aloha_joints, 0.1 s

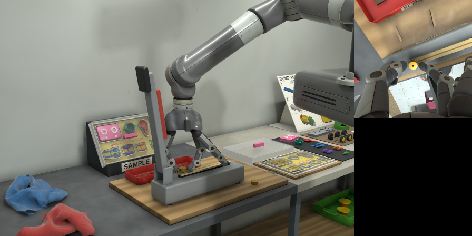R joints 6 78 59 104 114 -68 26, 464 332 116, 0 0 -100, -7 -100 0, 29, tips 0 -27 176, 30 124 157, 0 25 178, -30 123 159. Torso joints 953. Camera -691 689 543, 93 -27 -23, -28 -96 1
[0.099, 1.359, 1.035, 1.812, 1.998, -1.182, 0.445, 0.19, 0.000, -0.027, 0.176, 0.030, 0.124, 0.157, 0.000, 0.025, 0.178, -0.030, 0.123, 0.159, 0.953]

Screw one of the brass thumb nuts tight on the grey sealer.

[0.095, 1.354, 1.029, 1.811, 2.001, -1.174, 0.477, 0.12, 0.000, -0.022, 0.176, 0.030, 0.125, 0.158, 0.000, 0.019, 0.178, -0.030, 0.124, 0.157, 0.953]
